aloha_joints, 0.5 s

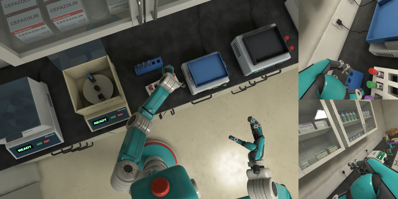R joints 89 54 -27 129 -108 79 -58, 309 -90 583, 38 90 -23, 92 -39 1, 63, tips 10 -8 81, 14 69 82, 3 70 83, -8 70 80, -19 69 68. L joints 49 12 -25 55 6 -65 35, 484 167 164, 0 -1 -100, -95 -32 0, 31, tips 10 -10 82, 16 -51 83, 4 -51 83, -6 -26 44, -14 -26 39. Torso joints 503. Camera 177 133 1251, 15 6 -99, 42 -91 0
[0.856, 0.213, -0.441, 0.954, 0.112, -1.126, 0.610, 0.50, 0.010, -0.010, 0.082, 0.016, -0.051, 0.083, 0.004, -0.051, 0.083, -0.006, -0.026, 0.044, -0.014, -0.026, 0.039, 1.550, 0.947, -0.477, 2.248, -1.882, 1.378, -1.013, 1.00, 0.010, -0.008, 0.081, 0.014, 0.069, 0.082, 0.003, 0.070, 0.083, -0.008, 0.070, 0.080, -0.019, 0.069, 0.068, 0.503]

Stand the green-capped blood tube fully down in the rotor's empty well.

[0.827, 0.160, -0.302, 0.993, 0.025, -1.156, 0.521, 0.50, 0.010, -0.010, 0.082, 0.016, -0.051, 0.083, 0.004, -0.051, 0.083, -0.006, -0.026, 0.044, -0.014, -0.026, 0.039, 1.573, 0.941, -0.477, 2.245, -1.874, 1.393, -1.008, 1.00, 0.010, -0.008, 0.081, 0.014, 0.069, 0.082, 0.003, 0.070, 0.083, -0.008, 0.070, 0.080, -0.019, 0.069, 0.068, 0.482]
